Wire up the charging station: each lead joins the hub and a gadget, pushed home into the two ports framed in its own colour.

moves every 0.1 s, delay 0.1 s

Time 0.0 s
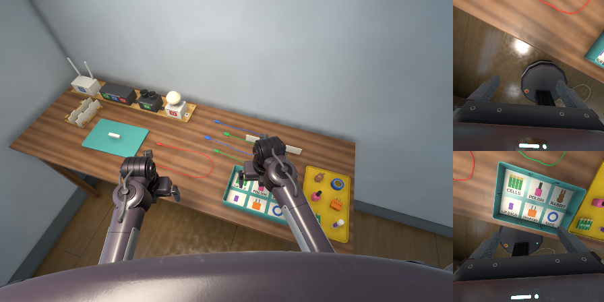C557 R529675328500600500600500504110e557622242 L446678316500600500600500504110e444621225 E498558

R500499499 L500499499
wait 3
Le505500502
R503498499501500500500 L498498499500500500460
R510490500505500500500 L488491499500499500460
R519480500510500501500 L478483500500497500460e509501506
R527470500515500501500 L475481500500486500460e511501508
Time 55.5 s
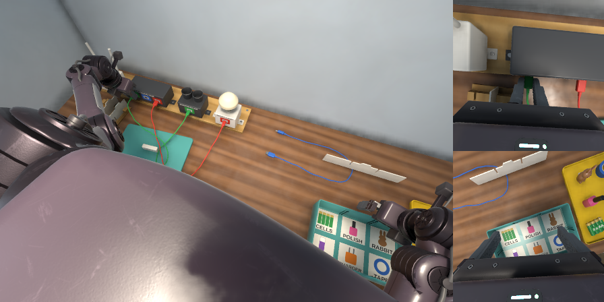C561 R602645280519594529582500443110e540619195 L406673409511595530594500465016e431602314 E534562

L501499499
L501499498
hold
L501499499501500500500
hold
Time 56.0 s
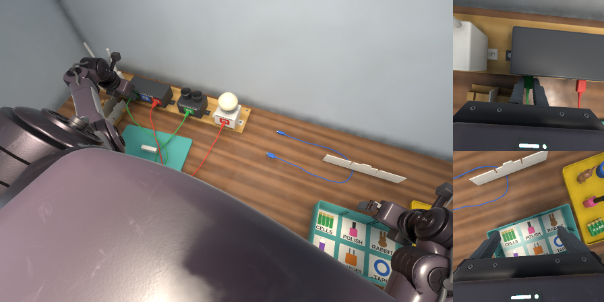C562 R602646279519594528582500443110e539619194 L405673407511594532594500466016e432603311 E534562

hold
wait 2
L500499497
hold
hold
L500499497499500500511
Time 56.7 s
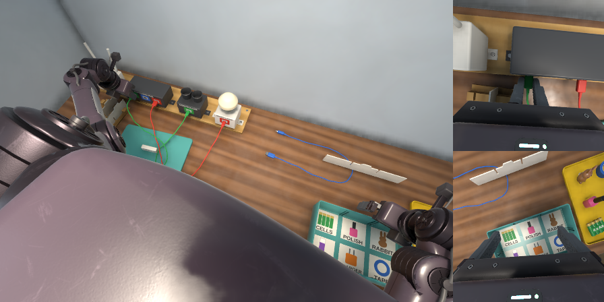C562 R602646279519594528582500443110e539619194 L405673407512594533594500466016e432604310 E534562

hold
hold
L499499497500500500500
hold
hold
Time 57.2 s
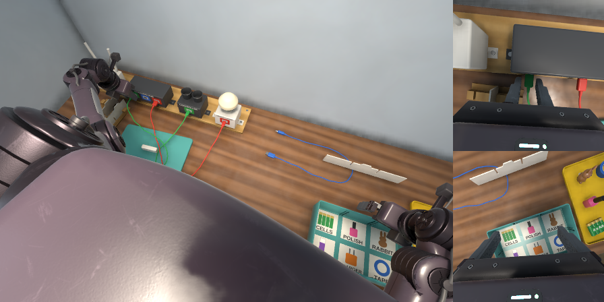C562 R602645279519594528582500443110e539619194 L405673407512594532594500466027e432604311 E534562

L501498499
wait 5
L501499499
hold
hold
L500498499
hold
L500496498
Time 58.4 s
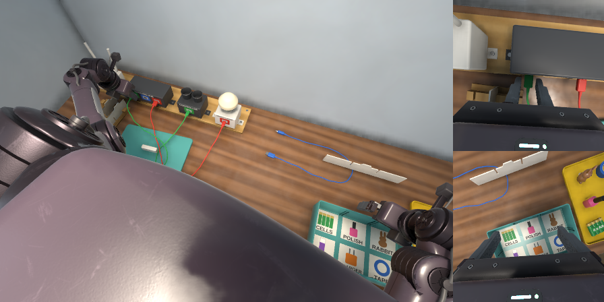C562 R602646279519594528582500443110e539619194 L405673407512594532594500466027e432604311 E534562

L499484493
L498472486
L503466476500499500500
L512468469500498500500
L531480469500494500500
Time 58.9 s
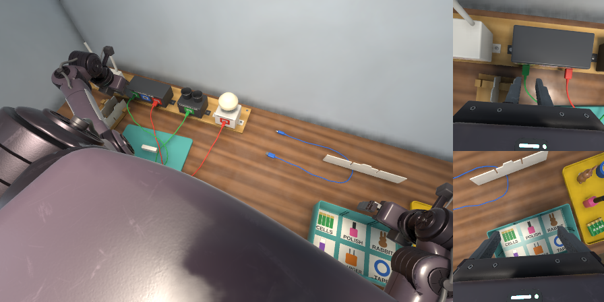C562 R602645279519594528582500443110e539619194 L406661400511594533594500467027e436608307 E534562

L550492474499489500500
L559499476499485500500
L560500477500482500500
L558499477500481499500
L557499477500480499500
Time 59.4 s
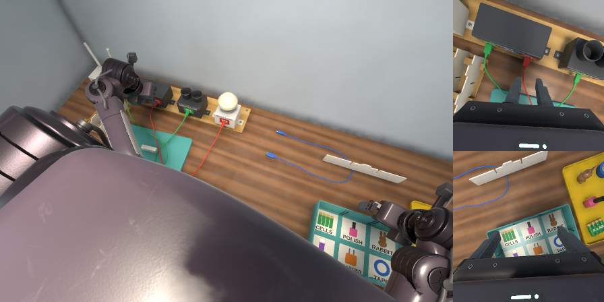C562 R602646279519594528582500443110e539619194 L433658386502594534600501493027e455619288 E534562

L558500478501480500500
L559500478501481500500
L559500477500482499500
L559500477500481499500
L559500477500481499500
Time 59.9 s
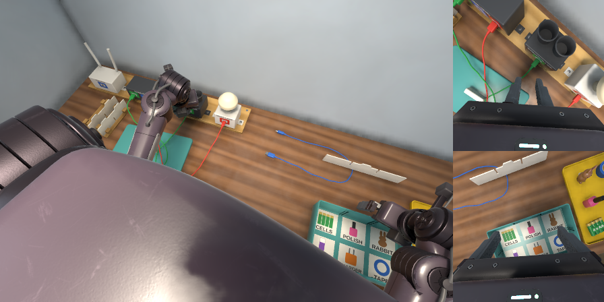C561 R602646280519594528582500443110e539619194 L466658374489594533595501530027e443620272 E534562

L559500477500481499500
L559499478500481499500
L559499477500481500500
L559499477500481500500
L558499477500481499500
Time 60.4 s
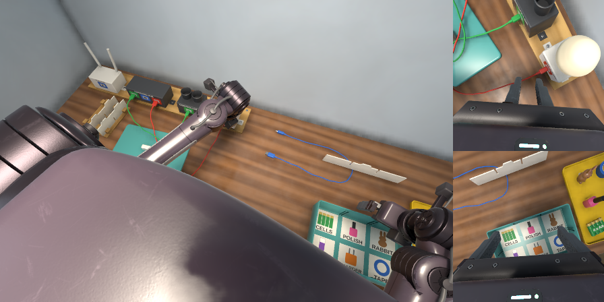C562 R602646280519594528582500443110e539619194 L498658362478594527578500563027e438616289 E534562

L559499477500481499500
L558500477500481499500
L557505477500482499500
L555512478500484500500
L546521482500489500500
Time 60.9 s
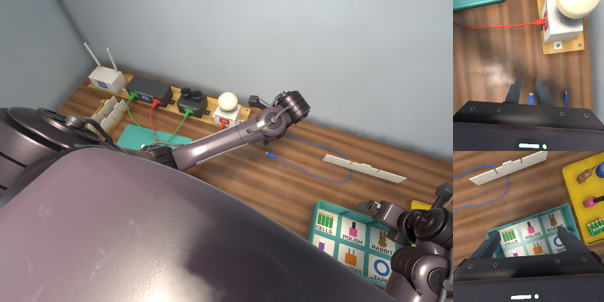C562 R602646279519594528582500443110e539619194 L529660349470594518550500586027e461614301 E534562

L535528486500493499500
L522527490
L512520494
L504511497
hold
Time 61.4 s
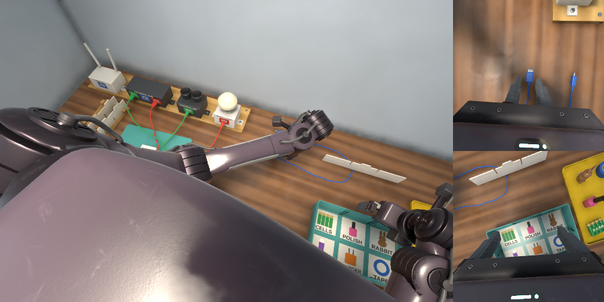C562 R602646279519594528582500443110e538619194 L544673344468594515542500591027e479611299 E534562

hold
L499499500
hold
hold
L499499500
L498500501
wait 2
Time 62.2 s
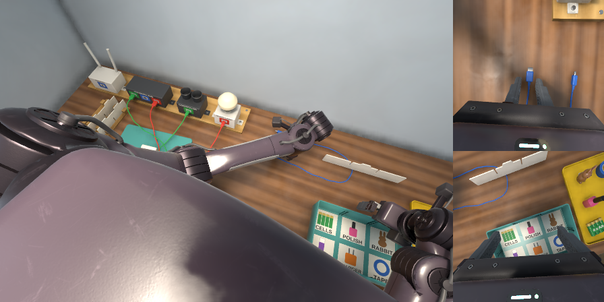C562 R602646279519594528582500443110e538619194 L544673344469594515542500591027e479611299 E534562

hold
L497509502
L495519504
L496520503
L499516500
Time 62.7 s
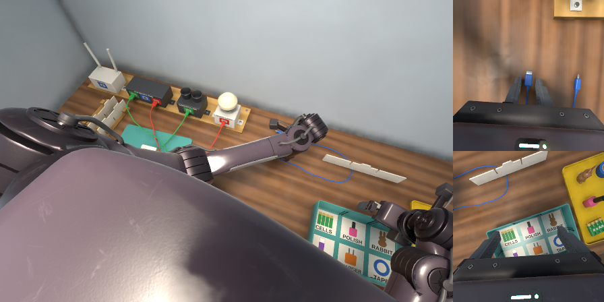C562 R602646279519594528582500443110e539619194 L543680345468594515542500591027e480611298 E534562

L500511499
L499507499
L499504500
hold
hold
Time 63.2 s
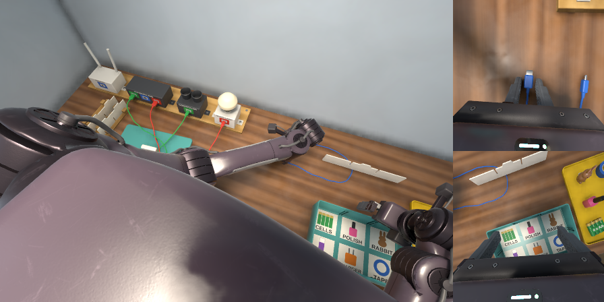C561 R602646279519594529582500443110e539619194 L543684346469594515542500591027e482611298 E534562

L499500500500500500473
hold
hold
hold
hold
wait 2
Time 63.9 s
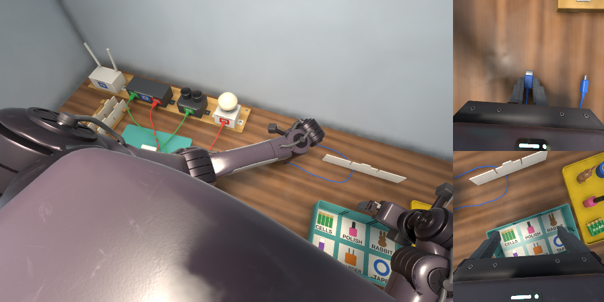C561 R602646279519594528582500443110e539619194 L543684346469594515542500591016e482611298 E534562

hold
L497486500
L493471501500501500500
L484460505500504500500
L473456508499507500500
L462459512499512499500e460508500
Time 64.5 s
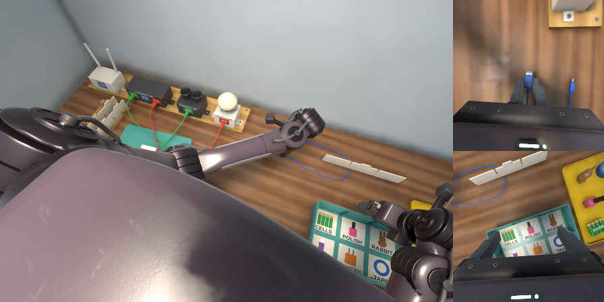C562 R602646279519594528582500443110e538619194 L536668348470594517548500588016e471613301 E534562

L454466515498516498500e456509492
L449477517497518496500
L446487518496519496500
L444494519495520496500
L445498520495520496500
